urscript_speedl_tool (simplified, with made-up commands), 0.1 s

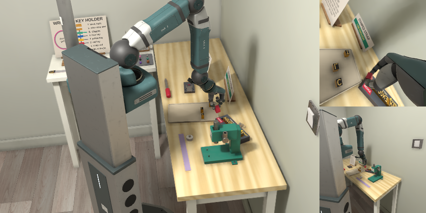R 193 1187 1673, -2 100 -5, 85 5 53, 8, tips 15 30 124, 15 63 125, 6 44 68. Base. Camera 1275, -4 57 82, 100 7 0

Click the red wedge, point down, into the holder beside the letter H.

speedl(in_tool([-0.036, 0.041, 0.033, 0.07, 0.22, 0.26]), a=5)
rq_move(255)
set_thumb([0.000, 0.000, 0.000])
set_index([0.000, 0.000, 0.000])
set_middle([0.000, 0.000, 0.000])
set_base([0.000, 0.000, 0.00])
